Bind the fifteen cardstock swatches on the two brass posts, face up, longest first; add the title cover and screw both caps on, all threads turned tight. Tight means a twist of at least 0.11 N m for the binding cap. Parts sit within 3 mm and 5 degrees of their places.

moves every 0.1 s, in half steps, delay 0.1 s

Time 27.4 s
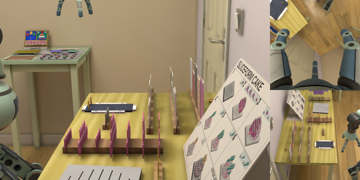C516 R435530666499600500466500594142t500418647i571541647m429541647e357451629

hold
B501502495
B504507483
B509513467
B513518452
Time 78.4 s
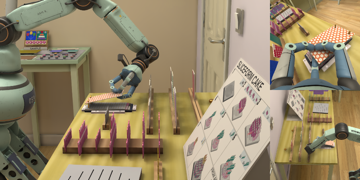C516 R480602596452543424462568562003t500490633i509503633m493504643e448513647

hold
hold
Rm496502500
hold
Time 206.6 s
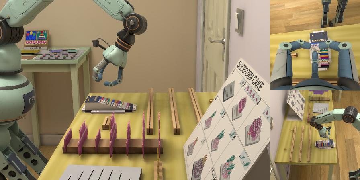C516 R465586593448586499554533577024t500480633i517510633m483510633e431490625

R510468494500500486500
hold
hold
hold
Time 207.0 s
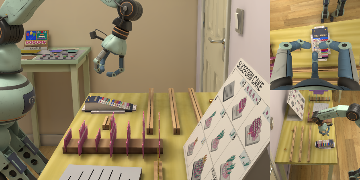C516 R467580592457590499558528577024t500480633i517510633m483510633e425483627

B500499500
B501496500
B501492500
B502488500
B503484500
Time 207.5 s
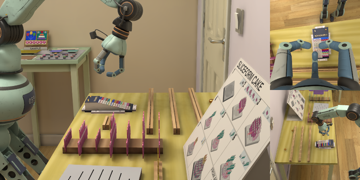C516 R467580590457590499558528577024t500480633i517510633m483510633e425483625

B504480500
R500500498 B504477500
B505474500
B506471500
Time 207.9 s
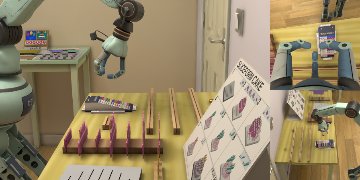C516 R469580582457590499558528577024t500480633i517510633m483510633e426483617

B506468500
B506467500
B507464500
B507463500
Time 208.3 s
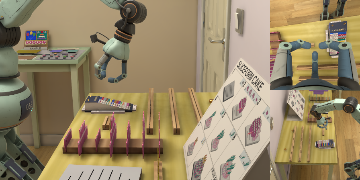C516 R470580568457590499558528577024t500480633i517510633m483510633e428483603

B507462500
B507462501
B507462501
B507463500
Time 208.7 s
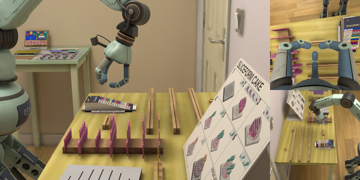C516 R473580552457590499557528577024t500480633i517510633m483510633e430483586

B507463500
B507465500
B506466500
B506469500
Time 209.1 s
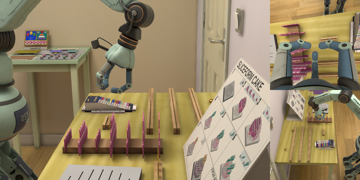C516 R475580535457590499557528577024t500480633i517510633m483510633e432483570

B506471500
B505474500
B504478500
B503482500
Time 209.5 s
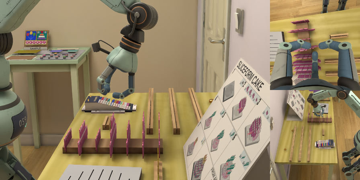C516 R477580522457590499557528577024t500480633i517510633m483510633e434483557

B503485500
B502488500
B501492500
hold
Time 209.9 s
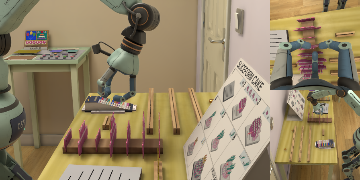C516 R478580515457590499557528577024t500480633i517510633m483510633e435483550

hold
hold
hold
hold
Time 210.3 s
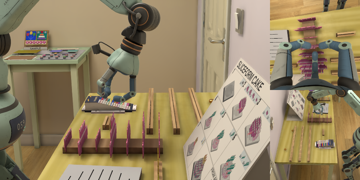C516 R478580515457590499557528577024t500480633i517510633m483510633e435483550

R530496513496488498500
R561490528490476494500
R573480534488470492500
R571472532490470492500
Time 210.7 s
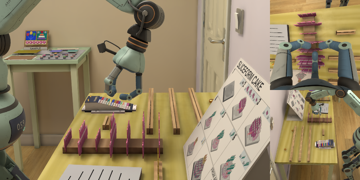C516 R484579517459591492551530581024t500480633i517510633m483510633e437484552

R571464530490470490500
R567464526490474490500
R541476517494484494500
R514492508
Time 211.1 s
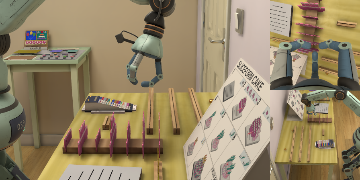C516 R500572523468592477535534587024t500480633i517510633m483510633e440485559

hold
hold
hold
Rt500493505i506504506m493504506
Rt500475514i523514515m477513515
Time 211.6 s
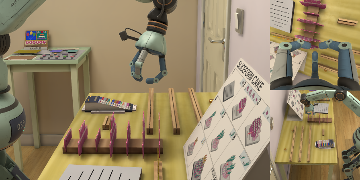C516 R502571524470592475533534588024t500480633i517510633m483510633e440485560

Rt500455515i538522515m461522515
Rt500451507i545526507m456526507
Rt500468500i530517500m470518500
Rt500481497i518510497m482510497
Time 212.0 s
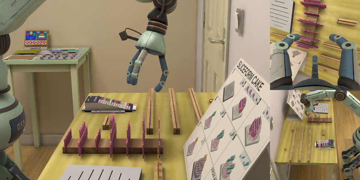C516 R502571524470592475533534588108t500437649i553531650m447531650e440485560

Ri507504498
hold
hold
hold
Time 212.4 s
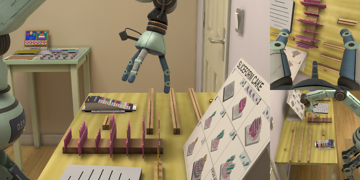C516 R502571524470592475533534588142t500418647i570540647m429540647e440485560

R516508507496490498500t500506500i495497500m505497500
R532516513494482496500t500513500i490494500m510494500
R539522517492480498500t500512500i490494500m510495500
R539524517492480498500t500509500i491495500m509495500
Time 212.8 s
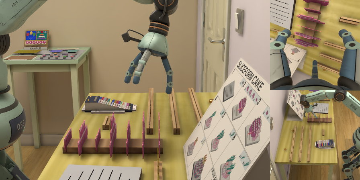C516 R505573526473592471527536589135t500424647i565537647m435537647e442486561

R537526517492482496500t500506500i491495500m509495500
R534524515494484496500t500505500i491495500m509495500
R535524517494484498500t500505500i491495500m509495500
R537524517492484498500t500507500i491495500m509495500
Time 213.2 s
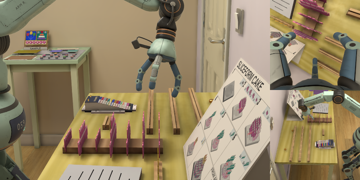C516 R513578529478590463516541590110t500435647i554531647m446531647e446491565

R537524517492482498500t500508500i490495500m509495500
R539522517494482496500t500508500i491495500m510495500
R537522517494484496500t500508500i496498500m504498500
R537520517494486498500t500508500i496498500m504498500
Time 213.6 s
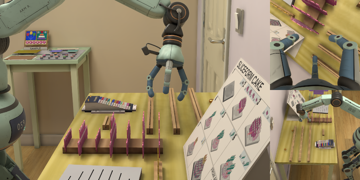C516 R522583533485588456505545589087t500444647i543525647m457525647e450496568

R539520517494484498500t500508500
R539522517494484498500t500499500i495497499m505497499
R537520517494484496500t500503499i491495498m509494498
R537520519492484496500i498498500m502498500
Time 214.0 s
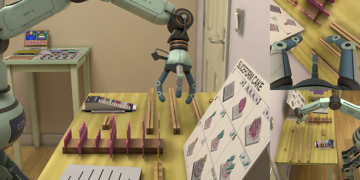C516 R530588536491586450495549587076t500452647i539523647m461523647e454502571

R537520519492484498500t500509499i495497499m505497499
R537522517494484498500t500502501i505503501m495503501
R539522517494484498500
R537522517492484498500
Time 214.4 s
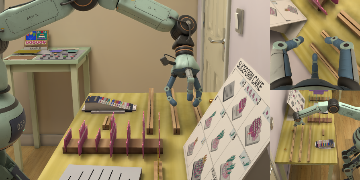C516 R538592540499584445486554583065t500457646i534520646m466520646e457509574

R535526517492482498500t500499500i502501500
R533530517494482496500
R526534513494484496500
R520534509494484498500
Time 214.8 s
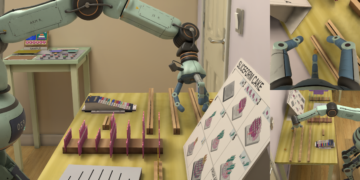C516 R546598544507581442476558578074t500455647i539522647m461522647e460516577

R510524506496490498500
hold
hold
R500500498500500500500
